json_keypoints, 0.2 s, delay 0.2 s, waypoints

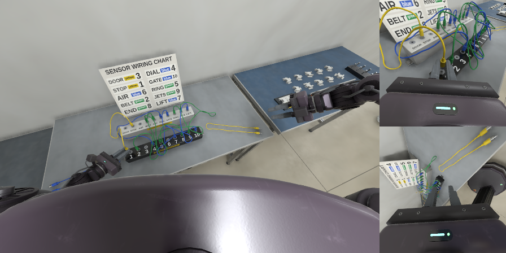R 447 -366 250, 22 65 -73, -54 -54 -64, 28. L 333 325 85, 78 -45 -43, -50 -86 0, 13. Base. Head 0 60. Camera 120 0 706, 50 0 -87, 0 -100 0
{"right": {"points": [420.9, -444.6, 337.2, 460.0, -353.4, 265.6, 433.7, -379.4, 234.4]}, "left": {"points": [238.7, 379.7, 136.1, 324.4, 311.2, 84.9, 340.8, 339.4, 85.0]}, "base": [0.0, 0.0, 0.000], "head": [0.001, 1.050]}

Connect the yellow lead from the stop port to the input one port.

{"right": {"points": [421.0, -443.9, 337.3, 459.9, -352.3, 266.0, 433.8, -378.5, 234.6]}, "left": {"points": [238.6, 380.0, 129.5, 327.5, 317.0, 78.4, 337.5, 334.3, 78.4]}, "base": [0.0, 0.1, 0.000], "head": [-0.001, 1.050]}
